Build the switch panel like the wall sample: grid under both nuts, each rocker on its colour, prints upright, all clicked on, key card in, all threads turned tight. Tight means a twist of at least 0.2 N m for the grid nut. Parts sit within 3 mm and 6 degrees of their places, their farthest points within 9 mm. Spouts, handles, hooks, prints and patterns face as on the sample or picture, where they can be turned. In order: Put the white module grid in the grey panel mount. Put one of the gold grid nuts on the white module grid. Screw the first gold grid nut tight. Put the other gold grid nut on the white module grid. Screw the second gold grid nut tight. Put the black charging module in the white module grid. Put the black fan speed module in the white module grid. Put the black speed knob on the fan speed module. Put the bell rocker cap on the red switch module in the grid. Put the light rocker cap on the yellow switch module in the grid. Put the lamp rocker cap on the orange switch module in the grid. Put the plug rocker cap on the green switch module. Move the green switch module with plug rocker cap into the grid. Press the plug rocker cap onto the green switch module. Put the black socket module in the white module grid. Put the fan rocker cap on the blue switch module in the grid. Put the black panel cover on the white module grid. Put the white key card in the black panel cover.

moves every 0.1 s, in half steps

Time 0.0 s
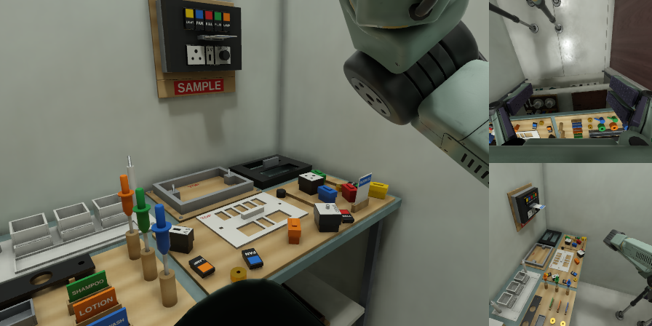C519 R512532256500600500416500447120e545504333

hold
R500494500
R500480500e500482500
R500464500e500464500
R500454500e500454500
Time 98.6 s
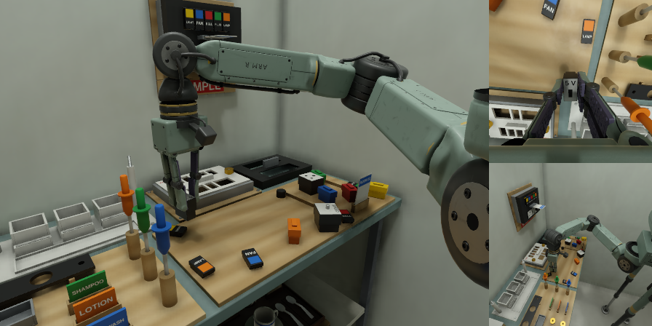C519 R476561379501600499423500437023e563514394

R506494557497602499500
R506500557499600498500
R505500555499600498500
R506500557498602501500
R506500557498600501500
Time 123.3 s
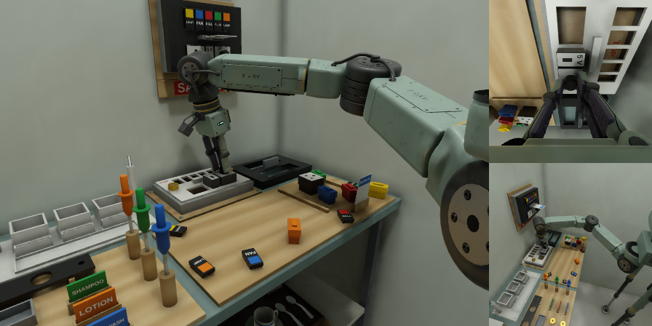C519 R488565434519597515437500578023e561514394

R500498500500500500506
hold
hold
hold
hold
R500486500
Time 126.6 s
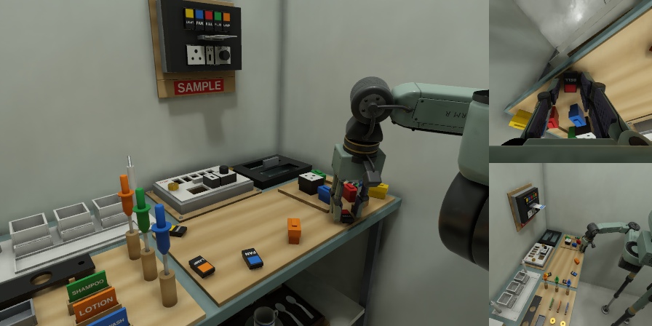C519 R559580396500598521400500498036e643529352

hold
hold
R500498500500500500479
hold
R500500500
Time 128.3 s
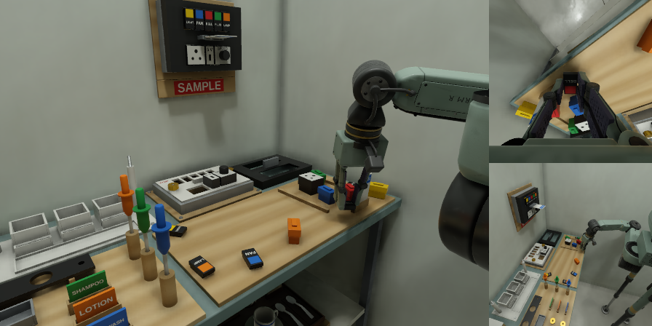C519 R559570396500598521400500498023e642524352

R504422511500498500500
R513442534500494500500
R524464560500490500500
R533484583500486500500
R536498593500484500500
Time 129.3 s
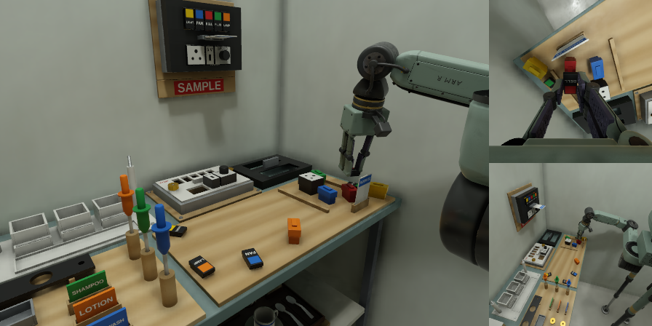C519 R569564422497598520401500483023e640526356

R500526500
hold
R499504498
hold
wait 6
R502502496
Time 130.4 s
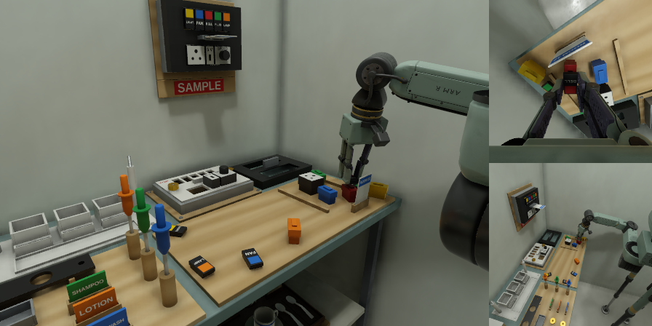C519 R569568422497598520401500483023e641528356

R503506494500502500500
R501510495
R499512498
R500510500
R500508500
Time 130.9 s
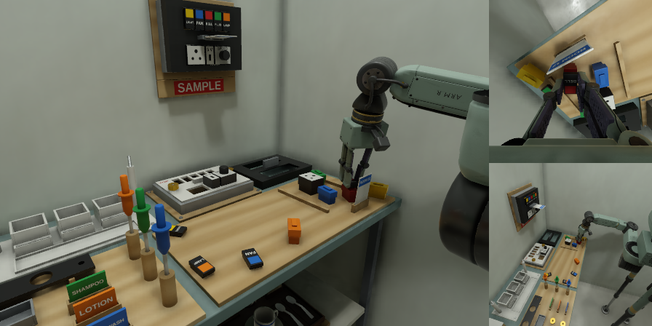C519 R569570421497598520401500484023e641529355

R500506500
R500506500
hold
hold
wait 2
R500512500
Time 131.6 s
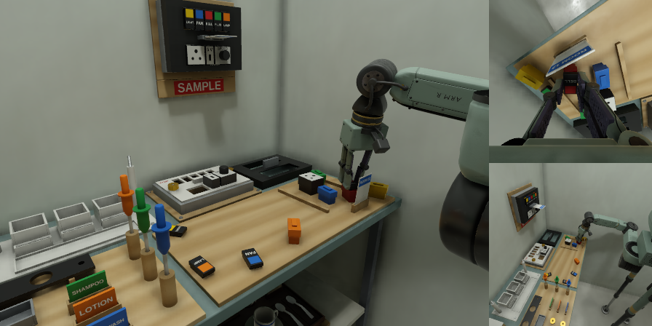C519 R569571421497598520401500484023e641530355

R501522502
R501528502497500499500
R499532503
R499532503496500500500
hold
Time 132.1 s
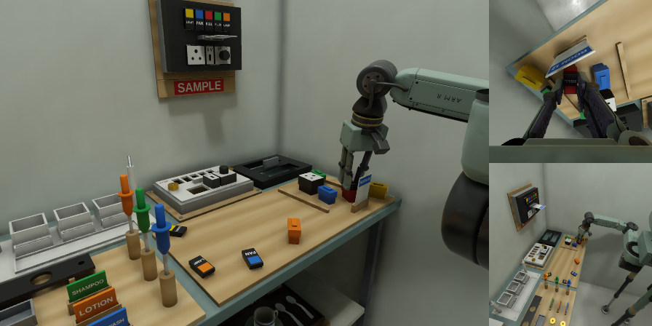C519 R569572421497598521401500484023e641530355

hold
R501516502497500499500
R500502500500500500500
R500488500
R496472500
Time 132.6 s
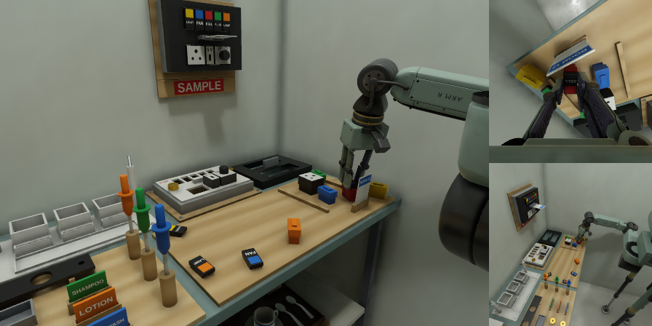C519 R569570421496598521401500484023e642530354

R478444506500496500500
R457426509502492499500
R427422515504488500500
R403430520505486501500e439464566
R388454522505484501500e430476571
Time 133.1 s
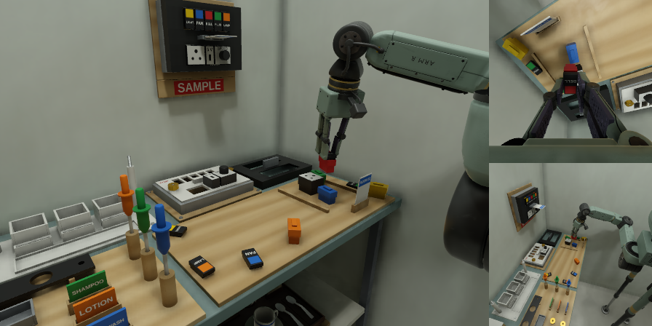C519 R551552425494597523403500475023e632519365

R388482522505482501500e432480561
R389496524506482503500e431490557
R387498525506482503500
R386502523506482503500
R386504523506482503500
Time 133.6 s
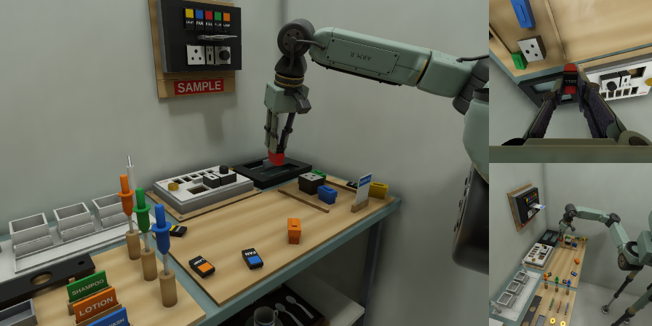C519 R521550431489596526409500459023e611515382

R389502524506482503500
R387502525508482505500
R384502524508482505500
R387502525506482503500
R389502524506482503500
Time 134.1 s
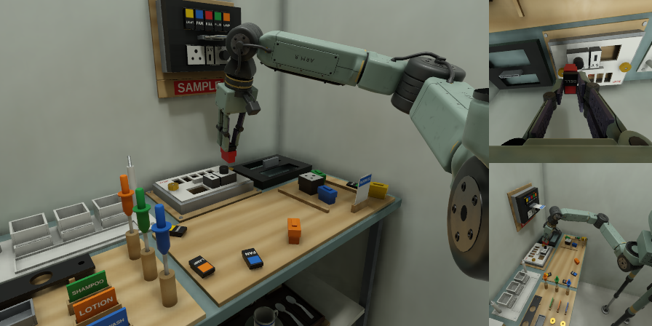C519 R490551437482594528417501444023e587515391

R390508523506482506500
R408524521506486506500
R427540518505488504500
R458538511504492502500
R482528506
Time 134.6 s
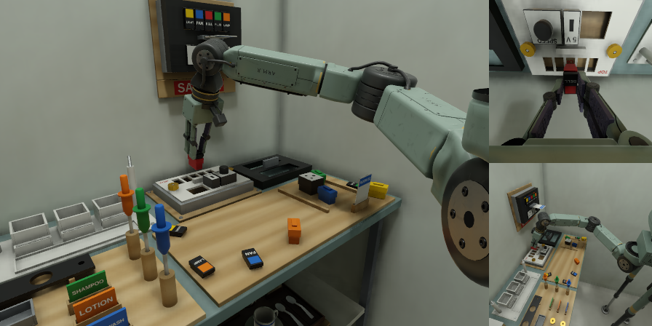C519 R471558441477593529423500436023e569518395

R496522505496500498500
R497520506490500492500
R495520508488500491500
R496518505489500490500
R499512503494500494500
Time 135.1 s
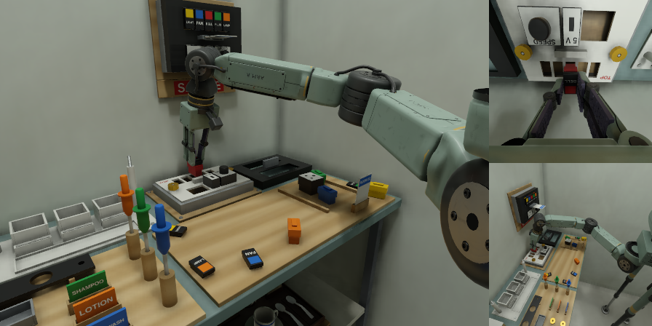C519 R469563443483596521424500436023e562520395

hold
hold
hold
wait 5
R498502501497502499500
R499506503496504498500
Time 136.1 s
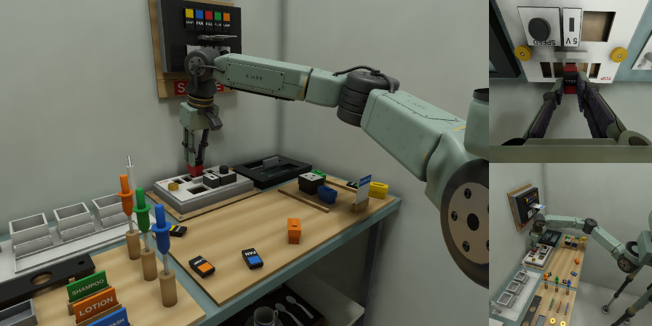C519 R470563443483597520423500436023e561520395

R498510504495502496500
R498510504494500494500
R498508501495500496500
R500506500
hold
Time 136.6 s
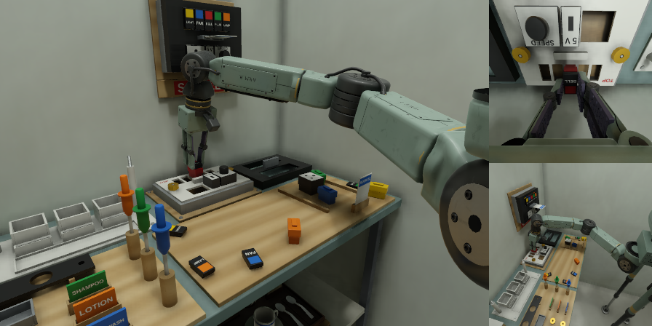C519 R469565443487598516422500437023e558521395

hold
hold
R498506501
R498512501
R500516500
R500516500
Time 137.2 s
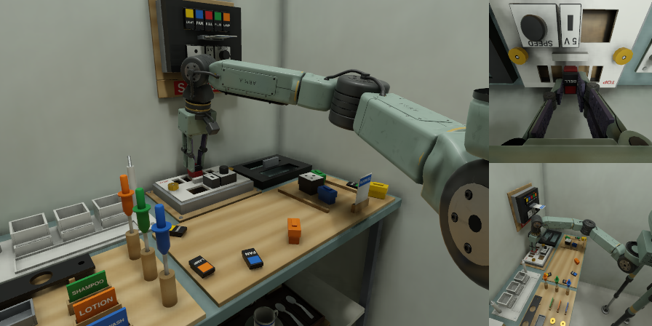C519 R469567444487598516422500437023e558522395

R501522502499500498500
R501528502496500498500
R501536502495500496500
R501542502
R501544502
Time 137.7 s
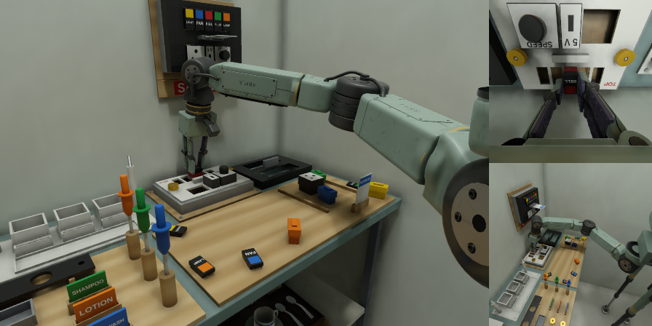C519 R469568444487598516422499437023e557523395

hold
hold
R501530502
R500520500499500498500
R500510500
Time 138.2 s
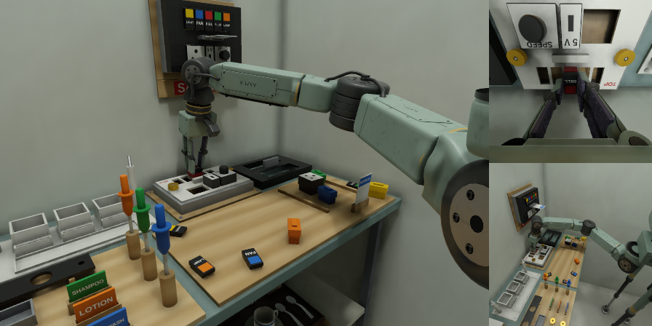C519 R469568444486598516422500437023e557522395

R500504500
R500500500
R500498500500500500510
R500498500502500499506
hold
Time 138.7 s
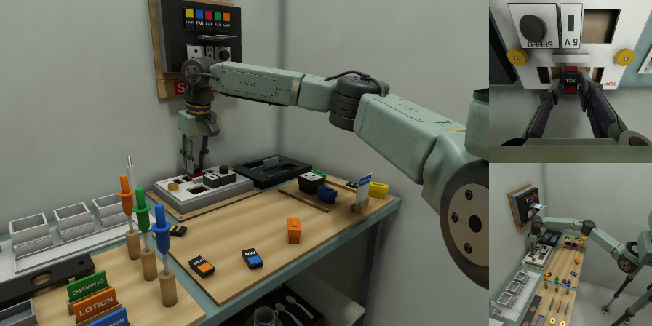C519 R469568444487598516422500437030e558522395

R500500500500500500500
hold
hold
R499488498
R500478496500498500500
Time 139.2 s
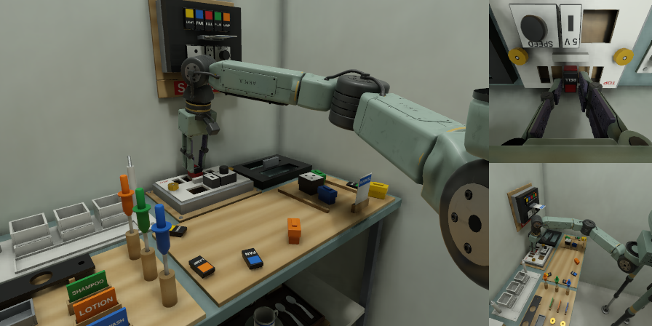C519 R469567443487598516423500437029e558522395

R500478479500494500500
R500488461500488500500
R499496431500478500500
R498498406500470500507e534508503
R498500394500466500500
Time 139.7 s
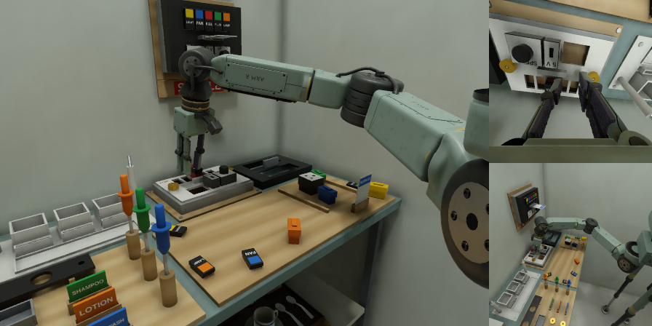C519 R469564426484598514436500423029e564521395

R499502392499466498500
R498500390497464499500
R498502385497464499500
R499510387499464498500
R497520393499464498500
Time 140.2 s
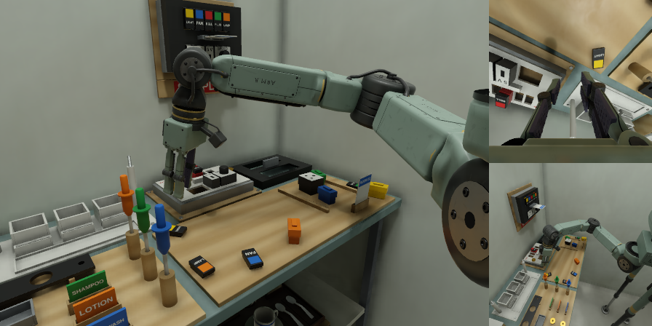C519 R468565397481598509464501407036e569522395

R497538409497470499500
R498552429497478499500
R499542459498486501500
R500528479
hold
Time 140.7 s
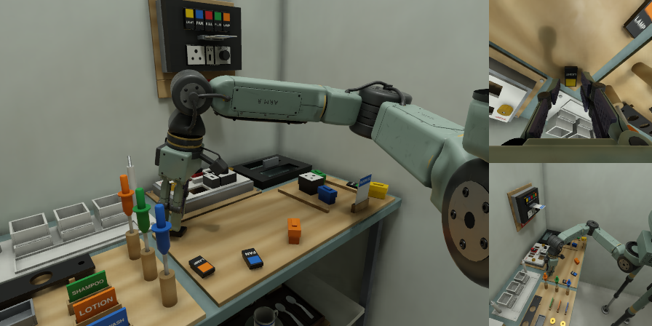C519 R468575383480598505478500402036e569527396

R499504498
hold
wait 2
R500510500
R501520502500502500500
R501524502
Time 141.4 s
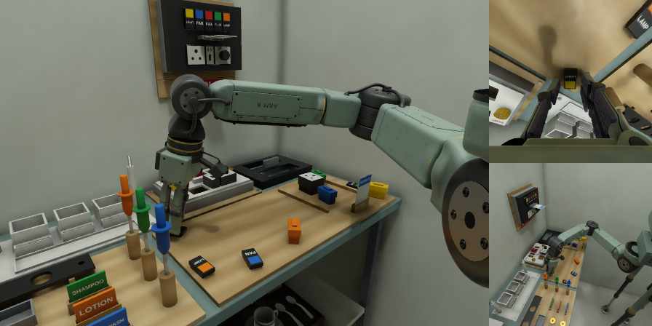C519 R468577383480598505477500403036e569528396

R500520500500502500500
R500512500
hold
R500502500
R500500500500500500479
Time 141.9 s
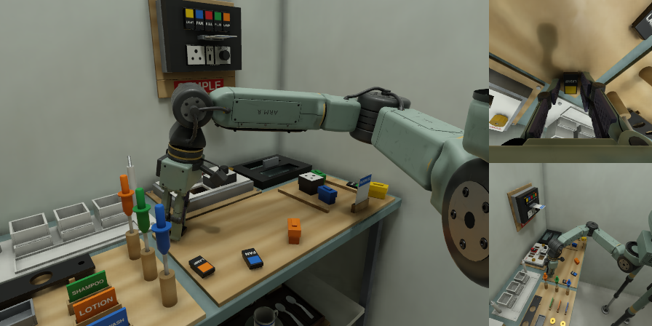C519 R468580383480598505476500403036e569529396

hold
hold
R500500500
hold
hold
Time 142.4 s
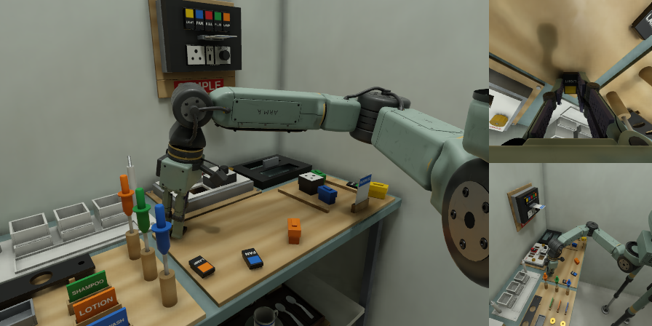C519 R468580383480598505476500403023e569529396

hold
hold
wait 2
R500486500
R505470501500504500500
R523444507500520500500
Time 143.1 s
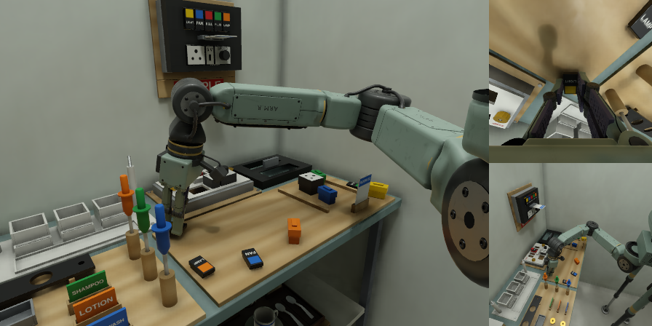C519 R468577384480598505475500403023e569528396

R546424515500538500500
R574414524499560498500
R597420531499580498500e572448481
R609444536500590500500
R612474536500592500500
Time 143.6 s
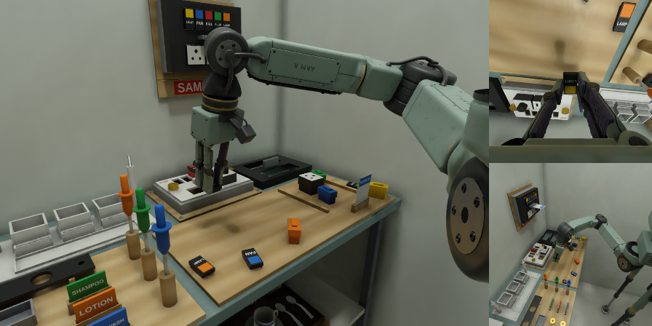C519 R489557390486598516425500434023e586515391

R610492537499594498500
R611498539499594498500
R614500540499596498500
R611502539499594498500
R611502539499594498500
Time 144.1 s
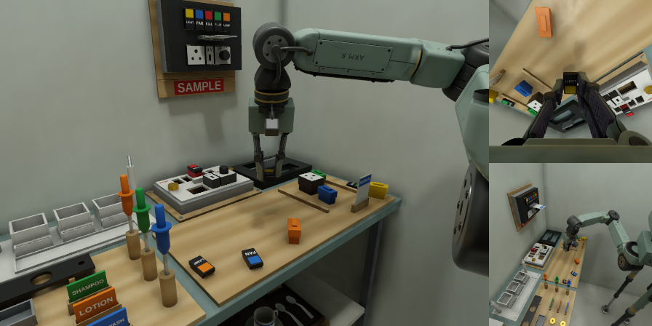C519 R519556400503598521401500515023e607508382

R612500541500594500500
R612500541500594500500
R615500542499596498500
R612500541499594498500
R612500541500594500500
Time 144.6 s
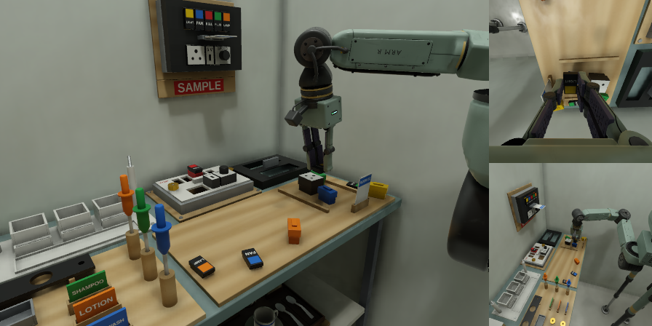C519 R550556411517598510449500586023e622504370

R612500541502592499500
R612500541501592497500
R610508542501590497500
R607520539500588500500
R587540530500570500500
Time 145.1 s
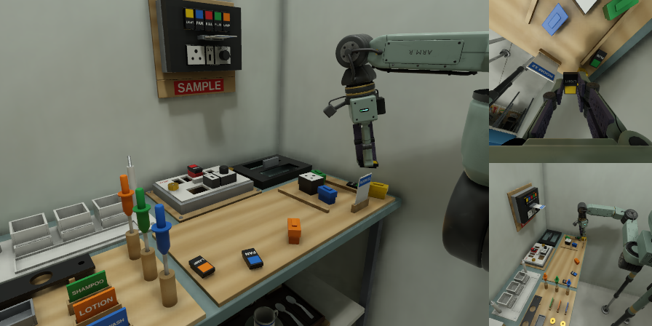C519 R580558422519598493531501595023e630504361

R562556522502550499500
R530548512502526499500
R510530506
hold
hold
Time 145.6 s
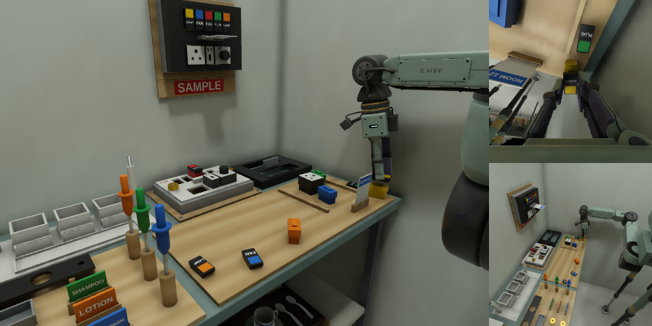C519 R588568425517598489553500585023e633508360

R500500500500500500500
hold
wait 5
R497502502500502500500
R493506504
R495510503499502498500
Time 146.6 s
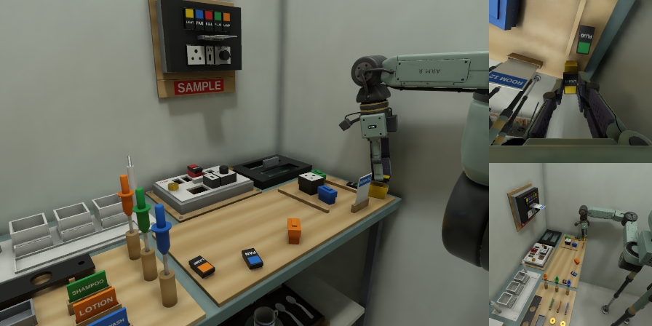C519 R588569426517598489554500584023e632509361

R498512501
R500510500
R500506500
R500506500
R500506500
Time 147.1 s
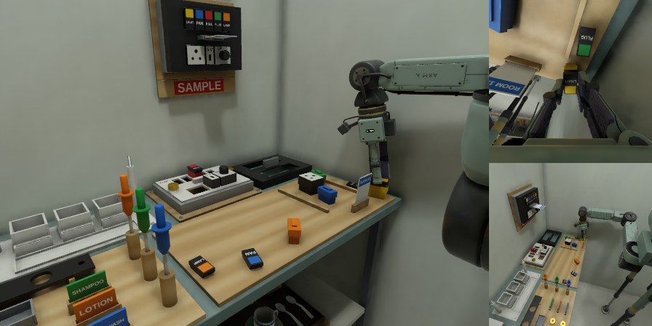C519 R587571426518598488555500584023e632509362

hold
hold
R500514500
R502524499
R502528499498500501500
R502532499
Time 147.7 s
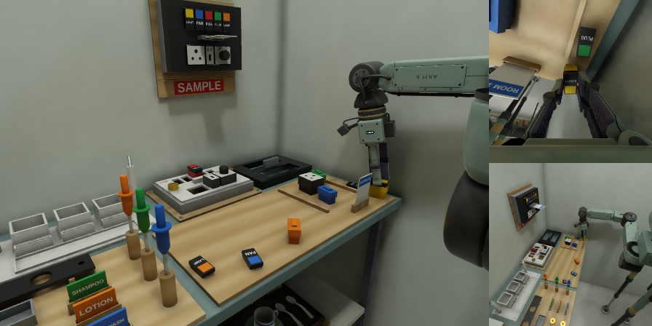C519 R587572426518598489554500584023e632510362

R503532498
hold
hold
R502518499
R500502500500500500500
R498486501501500502490
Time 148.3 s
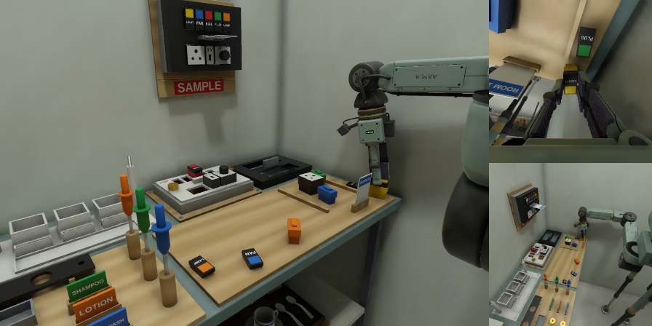C519 R587571426518598488554500584023e632510362

R493470500501496502500
R475442501500484500500
R448422503499468498500
R417422505499450498500
R395436506500434500500
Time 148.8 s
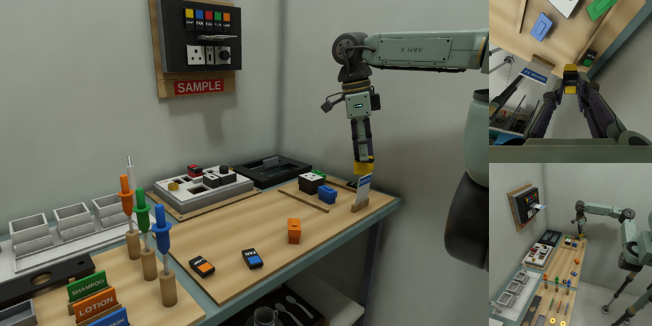C519 R574554427520598494528500596023e626503365

R384464508500428500500
R379486506500424500500
R379498506501424502500
R381500507501424502500
R379502506500422500500
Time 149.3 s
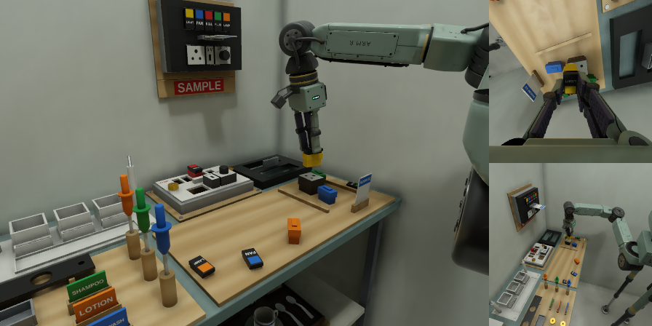C519 R541551429519598509458500591023e609502377

R377502507500422500500
R380500508501424502500
R384500508501426502500
R382500509501424502500
R382502509500424500500
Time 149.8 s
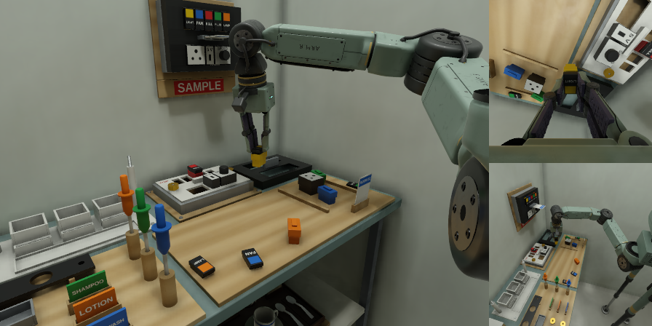C519 R509551431509598519409501541023e589505388

R382500509501424502500
R381500510501422502500
R381500510501422502500
R382502512501424502500
R384508512501426502500
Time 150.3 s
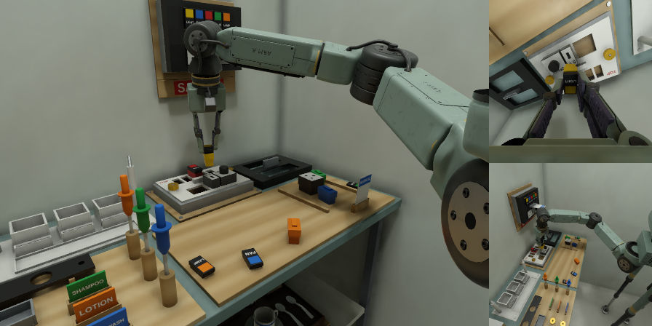C519 R476551433494598519404500471023e566509392

R389518512501428502500
R410538509501442502500
R437554507501458502500
R466550506501478502500
R490532503501492502500
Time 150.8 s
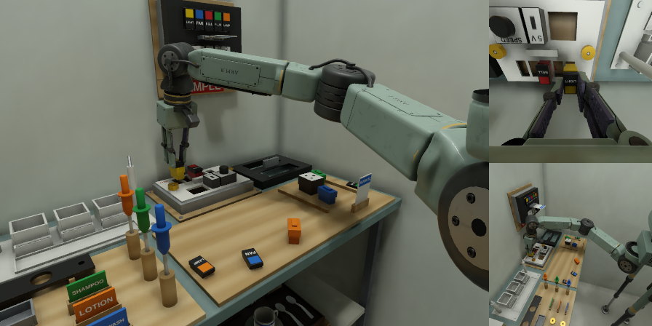C519 R458562435487598516423500436023e550517393

R500512500
hold
R501500502
hold
hold
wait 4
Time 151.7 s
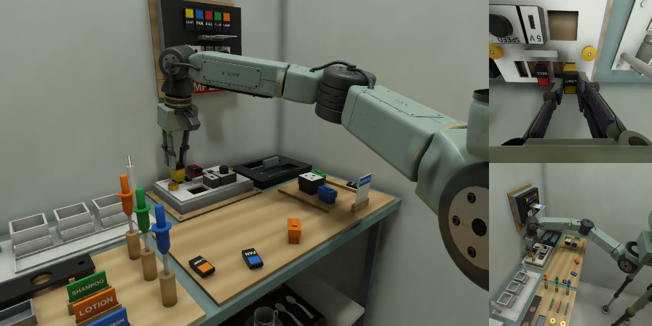C519 R459563435486598516424500435023e550518393

R500504500500502500500
R500508500500504500500
R500510500
R501510502
R501508502
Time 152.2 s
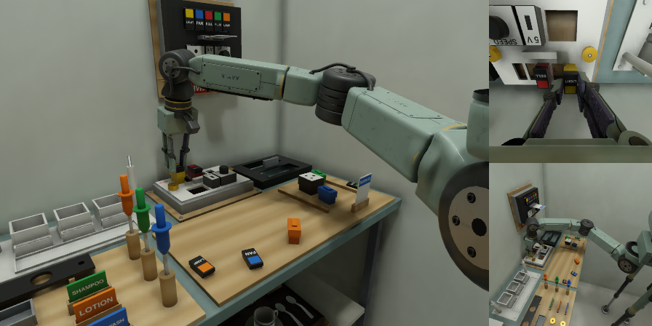C519 R459565435487598516423500437023e550519393

R500506500
hold
hold
hold
R500506500
R500512500
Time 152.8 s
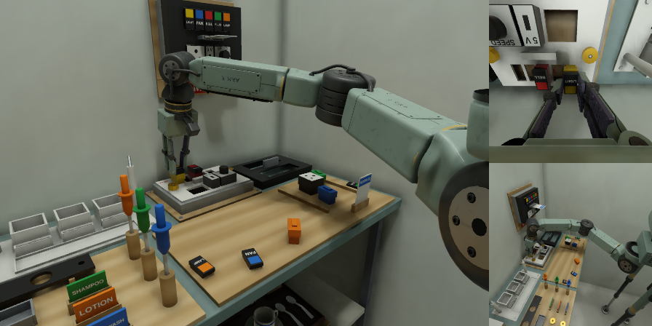C519 R458566435487598516423500437023e550519393

R501516502
R500516500
R500522500499500498500
R500528500
R501536502496500498500
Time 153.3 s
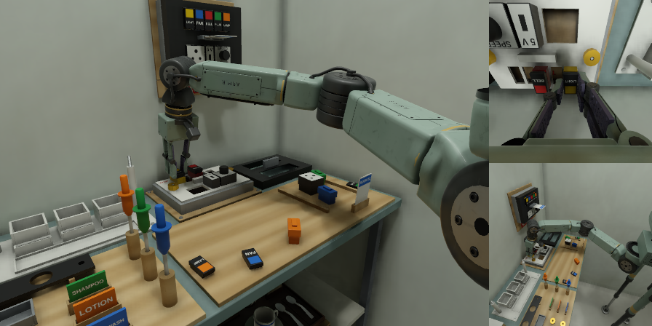C519 R459568435486598517422500437023e550520394

R501542502
R501544502495502496500
R501544502
hold
hold
R501530502498500497500
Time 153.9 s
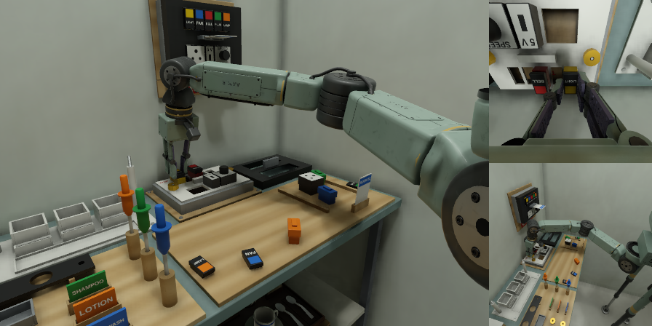C519 R459568435486598516422500437023e550521394

R501518502
R500510500499500498500
R500504500500500500500
R500500500
R500498500500500500510
